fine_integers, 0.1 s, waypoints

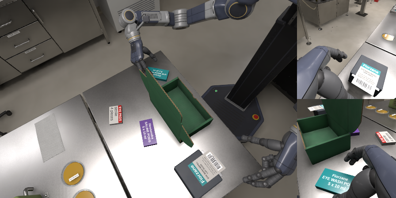R 441 -377 962, -24 56 -79, 88 46 6, 76, tips 15 1 125, 24 92 126, 6 92 125, -10 40 66, -21 39 60. L 557 127 1072, 39 -55 -74, -82 -58 0, 96, tips 15 12 123, 24 -105 124, 6 -106 125, -10 -40 66, -22 -39 59. Base. Camera 765 13 1617, -25 -38 -89, -69 71 -11
44065,-37666,96172,-13023,-22024,-5191,7622,1490,118,12474,2350,9240,12568,638,9240,12534,-994,3989,6610,-2148,3903,5964,55656,12683,107174,23612,-12283,9107,9600,1507,1229,12299,2392,-10541,12434,609,-10620,12529,-1022,-3975,6612,-2176,-3867,5949,0,0,0

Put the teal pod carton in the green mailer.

43964,-37506,95562,-13017,-22022,-5195,7630,1502,100,12472,2346,9261,12566,591,9247,12535,-997,3993,6623,-2123,3903,5968,55609,12628,107168,23607,-12277,9107,9600,1504,1197,12309,2261,-10567,12423,545,-10621,12529,-1029,-3983,6609,-2113,-3873,6031,0,-1,0
